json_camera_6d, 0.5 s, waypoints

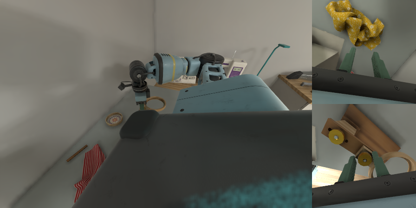R -75 23 562, 0 76 65, -17 -64 75, 38. L -377 442 69, 0 76 65, -98 -12 13, 38. Base. Head -70 40. Camera 598, 0 -76 -65
{"right": {"position": [-0.075, 0.023, 0.562], "rotation": [-0.985, 0.110, -0.129, -0.170, -0.643, 0.747], "gripper": 0.038}, "left": {"position": [-0.377, 0.442, 0.069], "rotation": [-0.178, 0.639, -0.748, -0.984, -0.118, 0.132], "gripper": 0.038}, "base": [0.000, 0.000, 0.000], "head": [-1.228, 0.703]}

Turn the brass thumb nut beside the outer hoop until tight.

{"right": {"position": [-0.076, 0.023, 0.562], "rotation": [-0.338, 0.616, -0.711, -0.941, -0.220, 0.257], "gripper": 0.038}, "left": {"position": [-0.377, 0.442, 0.069], "rotation": [-0.178, 0.639, -0.748, -0.984, -0.118, 0.132], "gripper": 0.038}, "base": [0.000, 0.000, 0.000], "head": [-1.225, 0.704]}
